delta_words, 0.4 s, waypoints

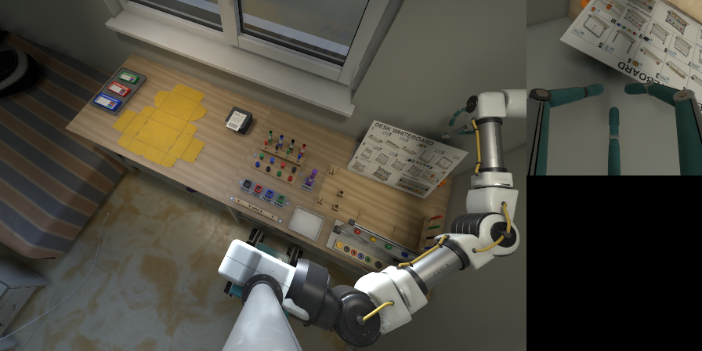R 742 792 495, 21 93 30, -88 5 47, 34, tips 0 -23 199, 20 12 199, -20 11 199. Base. Camera 1175, 0 93 36, 100 0 0

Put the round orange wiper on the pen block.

R left 1 up 1 tipaway 0 close 1t500500500i500500500m500499500 B499430501
